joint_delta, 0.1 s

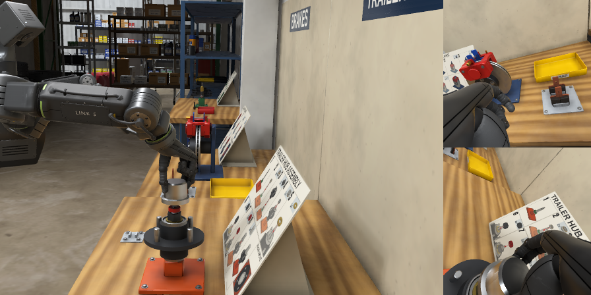R joints 56 120 -66 84 137 -62 -56, 292 -635 1062, 0 0 -100, 97 25 0, 44, tips 12 9 105, 20 65 106, 5 66 105, -9 35 47, -18 35 43. L joints 64 79 -54 101 95 -60 20, 521 359 1042, -2 -34 -94, -100 8 -1, 37, tips 12 -5 95, 13 -73 96, 5 -36 62, -9 -34 55, -18 -33 49. Torso joints 709. Base. Camera -178 -1560 1368, 52 83 -21, 85 -53 2

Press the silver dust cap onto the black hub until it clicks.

R502501493505500506499485t502524496i499487498m501488497r500500500l500500500 L500500500499500500500501t500500500m500500499l500500500 B500500500
